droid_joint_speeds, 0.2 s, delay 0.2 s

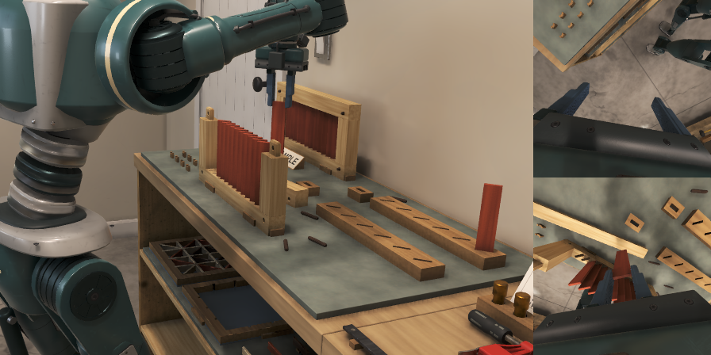R joints 106 18 -101 77 -74 88 35, 522 -69 240, 0 0 -100, 37 -93 0, 31. L joints 126 84 -107 123 -76 104 -34, 330 363 272, 0 0 -100, -96 -27 0, 110. Torso joints 461. Base. Camera -611 -1037 484, 72 64 -27, 67 -74 4

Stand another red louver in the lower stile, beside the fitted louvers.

[0.04, -0.49, -0.06, -0.01, 0.11, -0.16, 0.43, 0.98, 0.00, 0.00, 0.00, 0.00, 0.00, 0.00, 0.00, 0.00, 0.002, 0.000, 0.000, 0.00]
